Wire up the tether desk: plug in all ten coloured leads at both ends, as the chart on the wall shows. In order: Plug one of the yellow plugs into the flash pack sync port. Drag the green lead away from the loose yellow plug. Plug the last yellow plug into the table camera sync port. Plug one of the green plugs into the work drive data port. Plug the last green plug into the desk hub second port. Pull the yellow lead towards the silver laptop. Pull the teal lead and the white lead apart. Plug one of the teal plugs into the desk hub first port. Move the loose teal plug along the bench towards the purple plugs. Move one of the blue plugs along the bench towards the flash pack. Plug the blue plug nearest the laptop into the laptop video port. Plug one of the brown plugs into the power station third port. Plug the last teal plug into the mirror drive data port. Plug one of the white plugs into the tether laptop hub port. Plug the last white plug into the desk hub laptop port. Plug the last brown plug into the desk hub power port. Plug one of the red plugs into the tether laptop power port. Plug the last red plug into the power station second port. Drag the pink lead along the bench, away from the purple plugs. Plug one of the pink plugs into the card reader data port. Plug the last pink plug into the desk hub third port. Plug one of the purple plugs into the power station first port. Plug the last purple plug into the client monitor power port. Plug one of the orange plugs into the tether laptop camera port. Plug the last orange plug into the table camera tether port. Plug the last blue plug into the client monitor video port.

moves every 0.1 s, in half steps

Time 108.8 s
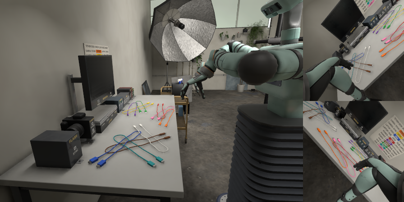C516 R572569554500600500400500508080t513490603i518589604m503590605e655487578 L548550441500600500600500492080t513510603i518411604m503411605e571510364

R504496499 L501498498
Lm500501500
Li498500500m500516499
Li496500500m500537488
Li496500500m501547468
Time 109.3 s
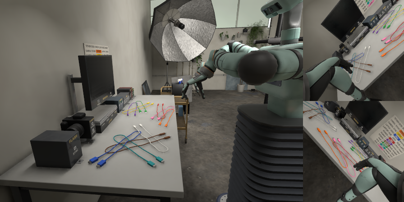C516 R572569554500600500400500508080t513490603i518589604m503590605e655488578 L548550441500600500600500492073t513510603i515411604m503439599e571510364

Li497500500m502535463
Lm501515473
hold
Lm500501494
hold
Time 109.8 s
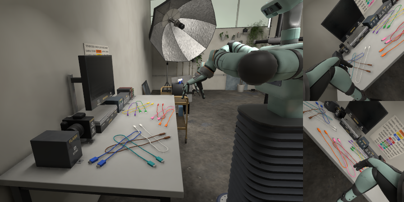C516 R572569554500600500400500508080t513490603i518589604m503590605e655488578 L548550441500600500600500492060t513511603i513411604m505463564e571510364

Rm500499500
Ri498500500m500484499
Ri496500500m500463488
Ri496500500m501453468
Ri497500500m502465463
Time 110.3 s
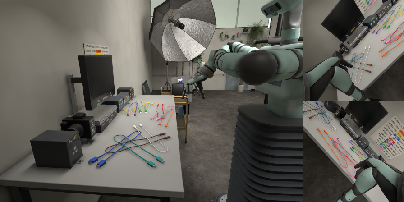C516 R572569554500600500400500508064t513490603i514589604m504545584e655488578 L548550441500600500600500492060t513511603i513411604m505464563e571510364

hold
hold
Rm500499494
Rm500500496
hold
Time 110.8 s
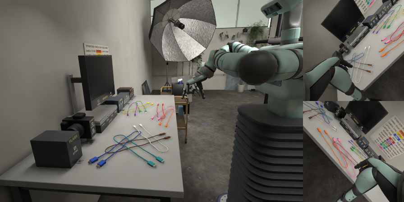C516 R572569554500600500400500508060t513489603i513589604m505536563e655488578 L548550441500600500600500492060t513511603i513411604m505464563e571510364

L500494500502502501500
L495492505503504505500e500496500
L489492511505508509500e500488500
Re498494499 L483488515506512513500e499486498
L479484520509516516500e501486496
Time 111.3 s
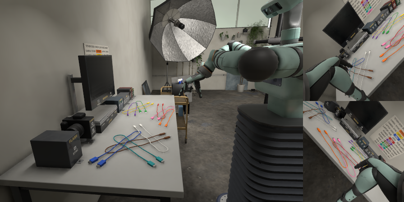C516 R572569554500600500400500508060t513489603i513589604m505536563e655488578 L544548444492600504598508485060t513511603i513411604m505464563e571508364

L473480524510522520500e501482498
Re500500500 L472474528509528527500e503478495
L472466534508534531500e502476493
Re502502501 L471460539507542535500e504474493
L475454540503550543500e506470490
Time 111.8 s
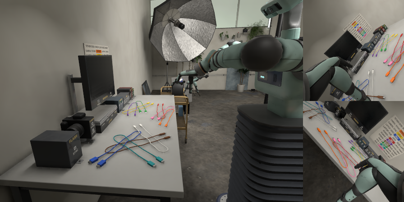C516 R572569554500600500400500508060t513489603i513589604m505536563e654487578 L535540455468593517582536456060t513511603i513411604m505464563e572501362

Re502504501 L484450542499556550500e508468492
L494452541492564554500e508468490
Re502506501 L508454539485570560500e510466489
L521462532478576564500e511466489
L534478520468582565500e513466486
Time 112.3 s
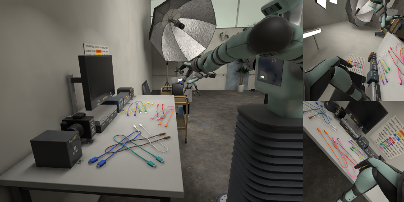C516 R572569554500600500400500508060t513489603i513589604m505536563e655487578 L536528466439571537510553416060t513511603i513411604m505464563e574491360

L545496505460584567500e515464488
L550516486454586566500e515464488
L550538464445588565500
L546554440438586560500
L537564413432584554500e520464490
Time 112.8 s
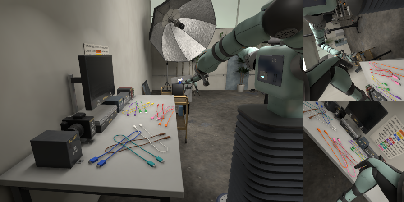C516 R572569554500600500400500508060t513489603i513589604m505536563e655488578 L549537458440555558426488434060t513511603i513411604m505464563e579480356

Re500500500 L523566386425580545500e520468488
L508562361421574538500e520466490
Re502502501 L499550343419568528500e521466492
L490532333416560520500e521468494
Re498496499 L485514328416548512500e520472497
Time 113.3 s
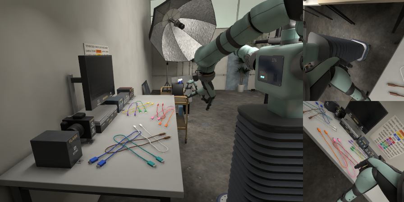C516 R573569554500600500400500508060t513489603i513589604m505536563e654487578 L549551417456579543419444519060t513511603i513411604m505464563e586472351

L483494331421536505500e518474497
R504494499 L485478338423528500500e518476497
Re500502500 L491464351429518496500e514480498
L498456368436510494500e514482498
Re503506503 L504452385445504494500e512484499
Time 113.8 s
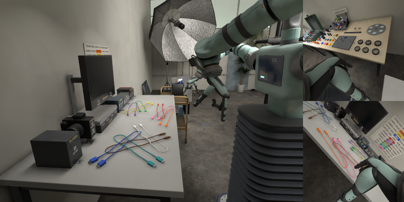C516 R572569554500600500400500508060t513489603i513589604m505536563e654486578 L546544374462592496427473563060t513511603i513411604m505464563e592466348

L507452403451498495500e510488499
L509454419459496494500e507490502
L509460435465494495500e506492500
L509468450472494495500e502494501
L509474464481494497500e502496501
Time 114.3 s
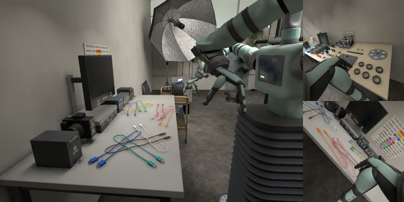C516 R572569554500600500400500508060t513489603i513589604m505536563e655487578 L548534355467588466424497565060t513511603i513411604m505464563e596463346

Re500502500 L508482477487494499500e502498501
L507490486
L503494495498500499500
hold
hold
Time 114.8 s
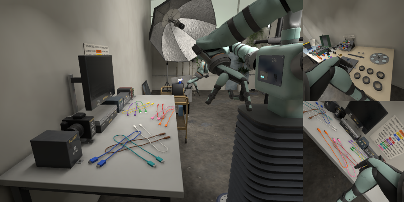C516 R572569554500600500400500508060t513489603i513589604m505536563e654487578 L548532352468587462423500564060t513511603i513411604m505464563e596463346

hold
hold
L505498497
L505496497
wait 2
L502498499
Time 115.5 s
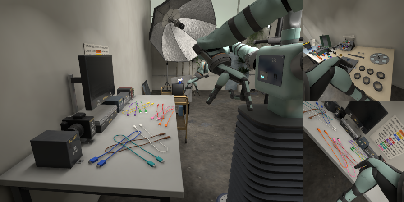C516 R573569554500600500400500508060t513489603i513589604m505536563e654487578 L549532352468587462423500564060t513511603i513411604m505464563e596463346

R502496499501500502500
R496492499502496506500
R487486497501490510500
R479482493502484516500e503510503
R471476491504478524500e503512503
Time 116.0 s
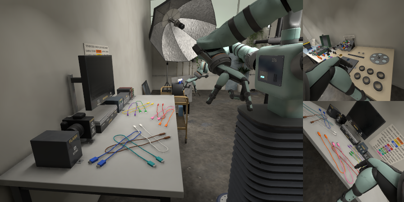C516 R568566553490600501401490498060t513489603i513589604m505536563e655489578 L549532352468587462423500564060t513511603i513411604m505464563e596463346

R463470485506470529500e502518506
R459466478507462533500e500524508
R456462468508456537500e498528509
R460460459511448541500e494532508
R465458445514440544500e488534508
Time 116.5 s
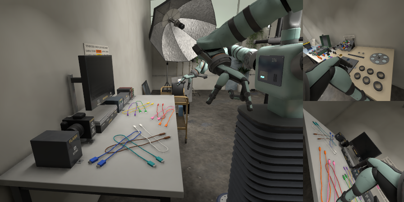C516 R555556545457590498419461456060t513489603i513589604m505536563e654494580 L549532352468587462423500564060t513511603i513411604m505464563e596463346

R471458431519434547500e481536507
R482466418523426548500e468534504
R494474410527418547500
R510482406529412546500
R526496406534408543500e443524495
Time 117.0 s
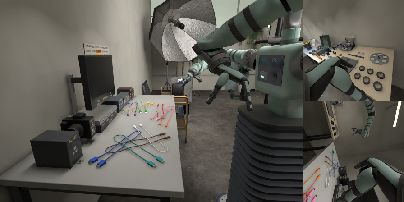C516 R551549521431568474494458409060t513489603i513589604m505536563e645503581 L549532352468587462423500564060t513511603i513411604m505464563e596463346

R539510413540404539500e433510489
R549522427545400536500e427498484
R554534448549400528500e424488479
R555540475556400522500e425478475
R551540503560406517500e428468472
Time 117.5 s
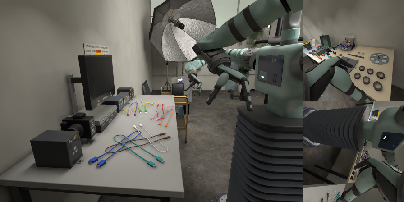C516 R565558506452569446579509440060t513489603i513589604m505536563e627501577 L549532352468587462423500564060t513511603i513411604m505464563e596463346

R541534528563412512500e435456466 Le498500501
R529520552568418507500e440450462
R514502575572428505500e450440460
R501484587573440503500e458436458
R491462591573450501500e466436457
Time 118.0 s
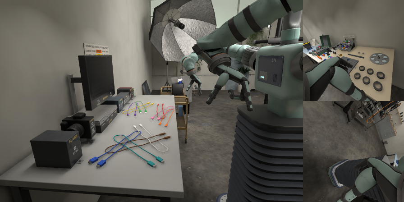C516 R570561526477594476595527517060t513489603i513589604m505536563e614486568 L549532352468587462423500564060t513511603i513411604m505464563e597463346

R485446591570460500500e474436457
R482434586566470501500e480438458
R483426577561480502500
R487424566554488502500
R490428555548492502500
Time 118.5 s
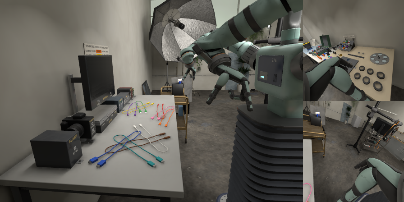C516 R566542549477594525587509548060t513489603i513589604m505536563e612470559 L549532352468587462423500564060t513511603i513411604m505464563e597463346

R493436543538494502500
R496448530530498502500
R499464519521500503500
R501480510511500501500e497496495
R501492504504500501500
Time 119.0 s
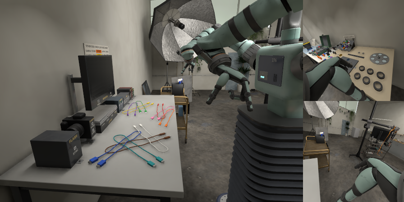C516 R565532556475587543586500551060t513489603i513589604m505536563e613463554 L549532352468587462423500564060t513511603i513411604m505464563e597463346

hold
hold
hold
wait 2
R504494499
R506494500
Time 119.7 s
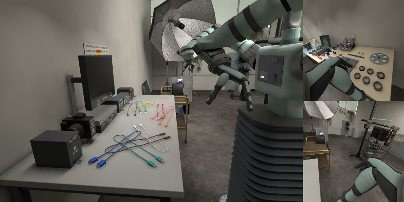C516 R565532556475587543586500551060t513489603i513589604m505536563e613463554 L549532352468587462423500564060t513511603i513411604m505464563e597463346

hold
hold
hold
R502502499 L502502499
R500512500e493512496 L502512499e495512503
R500526500499500498500e491524496 L500526500e493524504
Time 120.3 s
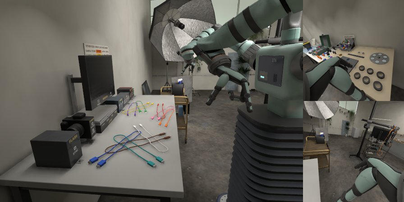C516 R565533556474587543586500551060t513489603i513589604m505536563e613464554 L549533352468587462423500564060t513511603i513411604m505464563e596464346

R500538500e489536499 L500538500e490536503
R500546500e488540501 L500546500e488542501
R500544500e490540503 L500544500e488542501
R502538499e492540502 L502538499499500498500e490540501
R504538499e490542503 L504538499e489542499
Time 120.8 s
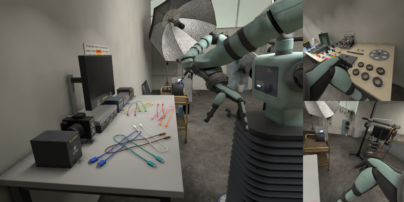C516 R564546556475587543586500551060t513489603i513589604m505536563e611474555 L548546352469587462423501564060t513511603i513411604m505464563e594474346

R504536499e490540503 L504536499e491540498
R502534499e492540502 L502534499e491540498
R502538499e491544505 L502538499e491544496
R502538499e491544505 L502540501e491544496
R502536501e493542504 L502536501e491542496
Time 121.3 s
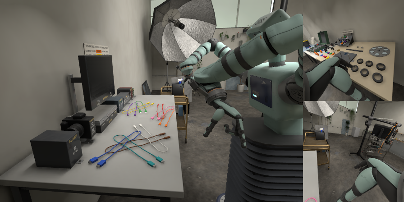C516 R564558556475587543586500551060t513489603i513589604m505536563e609486557 L548558352469587461423501564060t513511603i513411604m505464563e592486344

R502536501e493542504 L502534499e493542496
R502534499e491544505 L502534499e493542496
R504534499e493542506 L504534499e493542496
R504530501e495538503 L504530499e495538497
R506522500e501534502 L504522499501500502500e499534498
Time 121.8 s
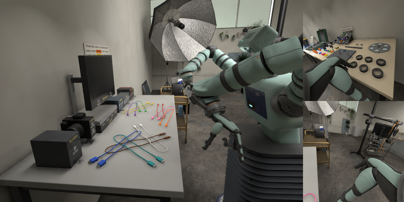C516 R564568556475587543586500551060t513489603i513589604m505536563e609498559 L548568352469587462423501564060t513511603i513411604m505464563e592498342

Re502524501 L506508500e504524499
R504498499501500502500
L504494499
R504498501 L504498499498498501500
hold
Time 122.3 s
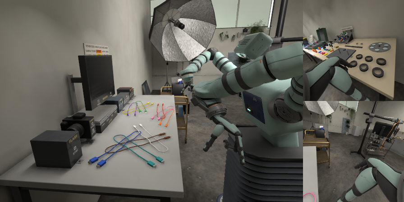C516 R565569556474587543586501551060t513489603i513589604m505536563e611500560 L549569352468587461423500564060t513511603i513411604m505464563e593500341

hold
B501499500
B504494500
B509486499
B514478499
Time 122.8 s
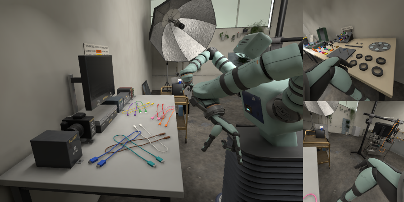C516 R564568558474586543586500551060t513489603i513589604m505536563e609501563 L547570354468587462423500563060t513511603i513411604m505464563e591500345

B519470498
B523463498
B527457498
B530453497
B532449497
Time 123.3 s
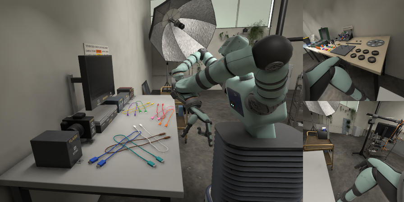C516 R553569582475587543587500550060t513489603i513589604m505536563e598501586 L535569379468587462423500564060t513511603i513411604m505464563e578500368

B534446497
B535444496
B535443496
B535444497
B534447497
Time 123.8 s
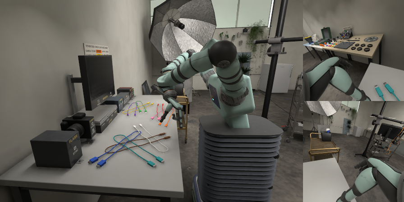C516 R537570617475587543587500549060t513489603i513589604m505536563e583501619 L517569413468587462424500565060t513511603i513411604m505464563e561500401

B532450497
L503498495 B529455497
B525460498
B521466498
B517474499
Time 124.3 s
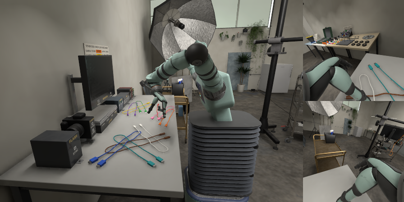C516 R526570643476587543588500548060t513489603i513589604m505536563e572501645 L503569440467586462425500566060t513511603i513411604m505464563e547500427

B512482499
R502494493502500499500 B507489499
hold
hold
L502500516500508500500t500498500i500501500e486502508 B500500500
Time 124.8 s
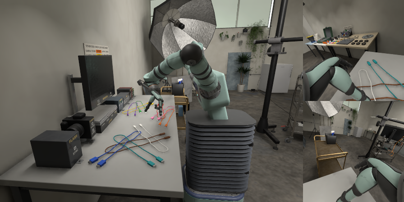C516 R523569649476587544588500548060t513489603i513589604m505536563e569500651 L500569446467587462425500566060t513511603i513411604m505464563e544500433

L500502537500516500500t500493501i500507501e476510511
L498502552500526500500t500490499i500511496e473514509
L497504559500534500500t500488494i500515489e472514512
L501504558501536502500t500487487i500512487e472512518
L501504558501536502500t500490488i500510491e473506522
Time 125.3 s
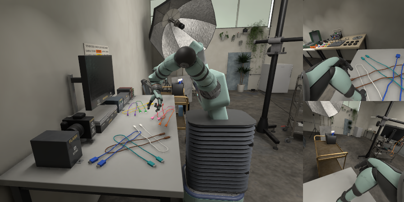C516 R523570649476587544588500548060t513489603i513589604m505536563e569500651 L499571460458586471444501583036t513495598i513429595m505464563e538503437

L499502556501536502500t500490492i501510497
L499502556501536502500t500491497i501510499
L499504558500536500500t501489499i501505500
L499504558502536499500t501495500i501505500
L499504556502536501500t500499500i500503500
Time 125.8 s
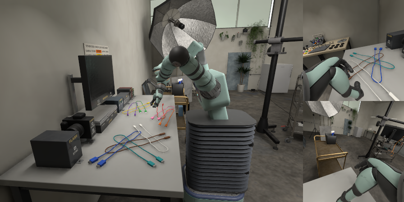C516 R523569649476587544588500548060t513489603i513589604m505536563e569500651 L498573477450586487476501597016t514481591i514441592m505464563e532502445

L499502556501536502500
L499502556501538502500t500498500
L499504556502538499500t500498500e487494530
L498504554502536499500t501497499i501504499m500500499
L498502554501536502500t500498500i500501500
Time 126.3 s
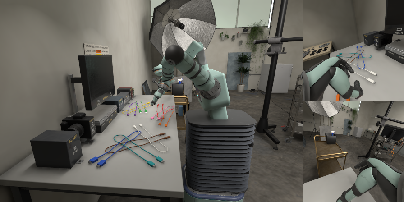C516 R523569649476587544588500548060t513489603i513589604m505536563e569500651 L497574494448585505511501599013t514479591i514444592m505464563e528500454

L497502557501536502500t500497499i500503499
L497504557502536501500t500499500i499498500
L496504555502536501500m500500501
L496502555502536499500
L496502555502538499500
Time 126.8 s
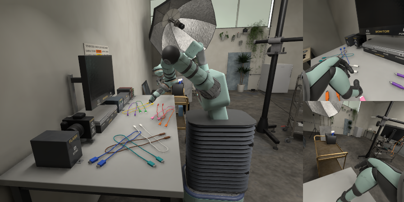C516 R523569649476587544588500548060t513489603i513589604m505536563e569500651 L496576511452585523544501590011t514478590i514443591m505464562e524500461

L496502555502538501500
L497504557502536501500
L496504555502536501500
L496502555502536501500
L496502555502536501500
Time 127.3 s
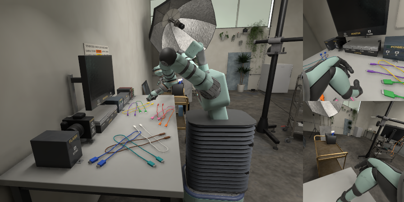C516 R523569649476587544588500548060t513489603i513589604m505536563e569500651 L495578527463584539573500569012t514478590i514443591m505464563e521502466

L494502555502536501500
L494502555502538501500
L494502555502538501500
L494502555502536501500
L494502555502536501500
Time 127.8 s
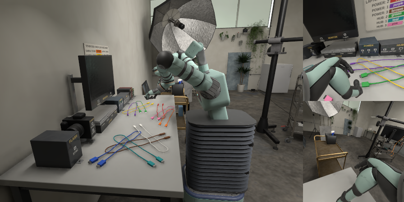C516 R523569649476587544588500548060t513489603i513589604m505536563e569500651 L494579544478584550592500540012t514478590i514443591m505464563e518507468

L495502557502536499500
L492502556502536499500
L492502556502538501500
L492502556502538501500
L492502556504536501500
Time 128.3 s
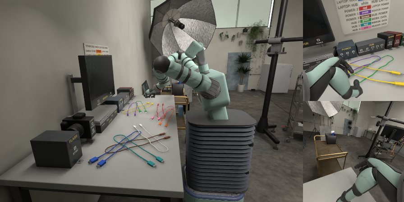C516 R523569649476587544588500548060t513489603i513589604m505536563e569500651 L493581561497583555600500505012t514478590i514443591m505464563e514513471

L495504557504536499500
L494504555502536499500
L492504556502536501500
L495508557502536501500
L499520558502536499500
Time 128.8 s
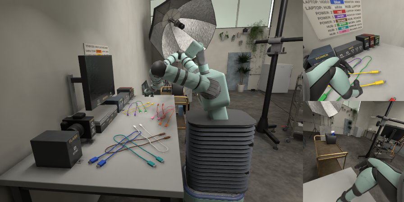C516 R523569649476587544588500548060t513489603i513589604m505536563e569500651 L493583578517583554595500470012t514478590i514443591m505464563e510519479

L502530555504534499500
L505536540504524501500
L507534525502512501500
L506524513500506500500
L505512505
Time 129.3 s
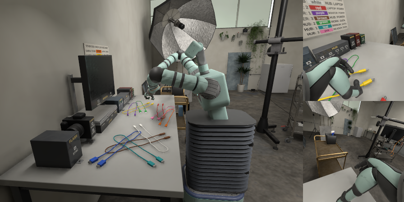C516 R523570649476587544588500548060t513489603i513589604m505536563e569500651 L494593589528582550588500452012t514478590i514443591m505464563e508527487

hold
L501500498
hold
hold
L504496499
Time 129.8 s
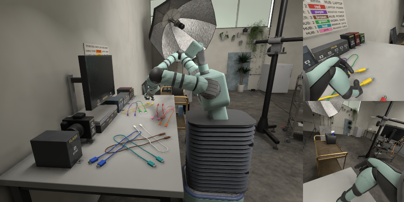C516 R523570649476587544588500548060t513489603i513589604m505536563e569500651 L494594589528582550588500452012t514478590i514443591m505464563e507528488

hold
hold
L501498498
L502500499
L509514512502500501500
L516528523
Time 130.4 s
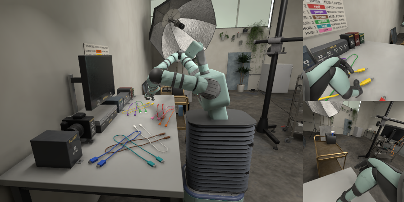C516 R523569649476587544588500548060t513489603i513589604m505536563e569500651 L495595590528582550588500452012t514478590i514443591m505464563e507530489

L518536528
L517536526
L512528515
L505520503
L503512497
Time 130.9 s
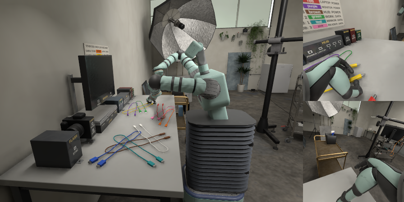C516 R523570649476587544588500548060t513489603i513589604m505536563e569500651 L498604596527582551588500452012t514478590i514443591m505464563e506539494

L503506497
hold
hold
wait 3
L501498498t501495500i501505500
hold
